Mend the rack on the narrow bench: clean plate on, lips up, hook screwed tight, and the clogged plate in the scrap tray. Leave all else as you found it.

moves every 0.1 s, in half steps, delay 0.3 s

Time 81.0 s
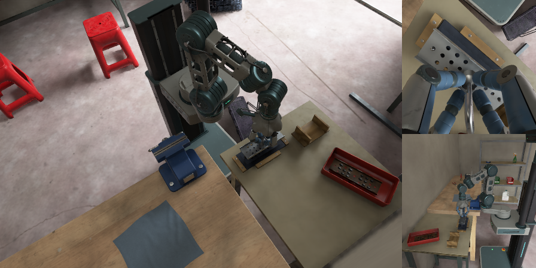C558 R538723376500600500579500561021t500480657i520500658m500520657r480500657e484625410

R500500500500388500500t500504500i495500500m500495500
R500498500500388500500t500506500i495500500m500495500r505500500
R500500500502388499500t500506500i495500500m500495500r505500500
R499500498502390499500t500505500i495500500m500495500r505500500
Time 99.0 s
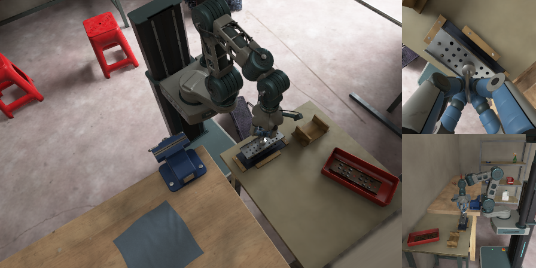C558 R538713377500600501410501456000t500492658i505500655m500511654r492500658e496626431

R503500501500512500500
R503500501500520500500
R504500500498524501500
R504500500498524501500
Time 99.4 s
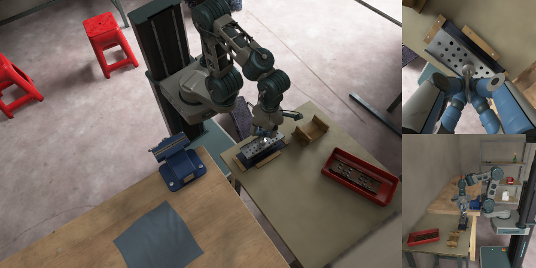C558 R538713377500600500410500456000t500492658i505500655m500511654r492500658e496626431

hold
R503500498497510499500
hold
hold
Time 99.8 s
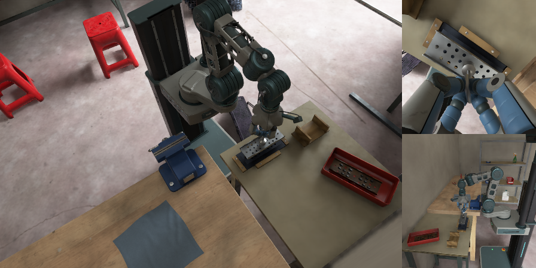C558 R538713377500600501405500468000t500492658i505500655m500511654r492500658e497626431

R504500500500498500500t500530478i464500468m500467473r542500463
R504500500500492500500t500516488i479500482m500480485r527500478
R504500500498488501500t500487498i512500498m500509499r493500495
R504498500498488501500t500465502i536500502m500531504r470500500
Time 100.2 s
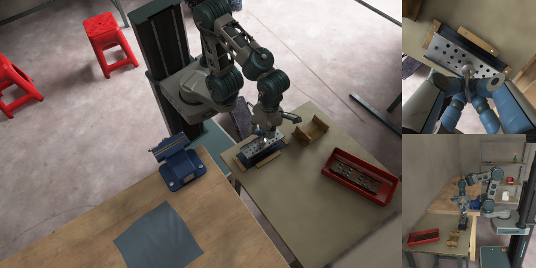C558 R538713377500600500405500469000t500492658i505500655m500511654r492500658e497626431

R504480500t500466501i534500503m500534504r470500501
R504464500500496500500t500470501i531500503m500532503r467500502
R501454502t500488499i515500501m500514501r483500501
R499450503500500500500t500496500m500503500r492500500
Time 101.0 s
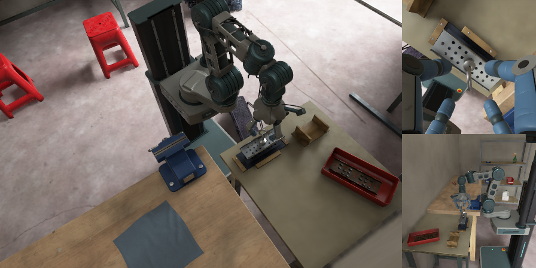C558 R538702377500600500408500460073t500454657i544500657m500546657r455500658e494627434

R500472500
R499490498
hold
hold
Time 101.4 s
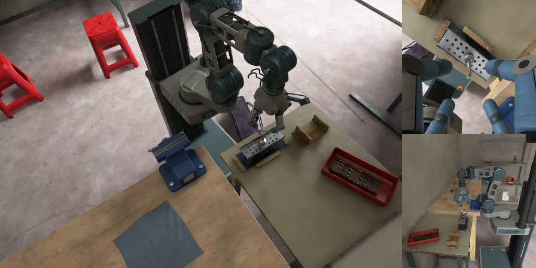C558 R539690377500600500408500460071t500455657i544500658m500545657r455500657e494627434

hold
hold
hold
hold
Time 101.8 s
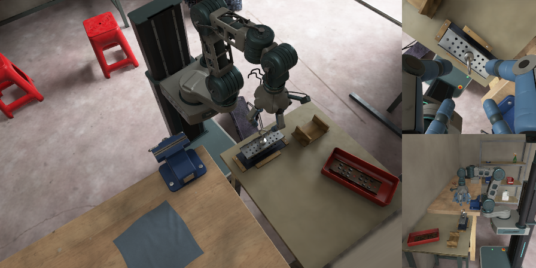C558 R538690377500600500408500460071t500455657i544500658m500545657r455500657e494627434

hold
hold
hold
hold
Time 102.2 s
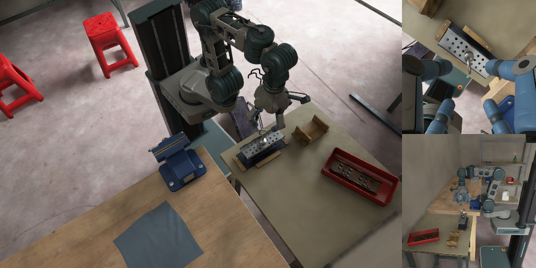C558 R538690377500600500408500460071t500455657i544500658m500545657r455500657e494627434

hold
hold
hold
hold
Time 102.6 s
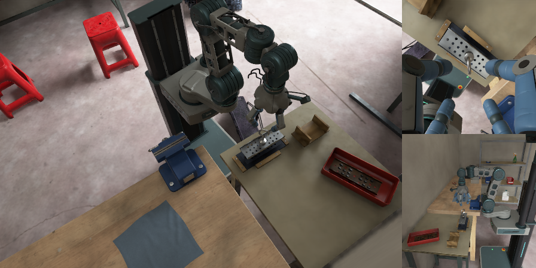C558 R538690377500600500408500460071t500455657i544500658m500545657r455500657e494627434

done
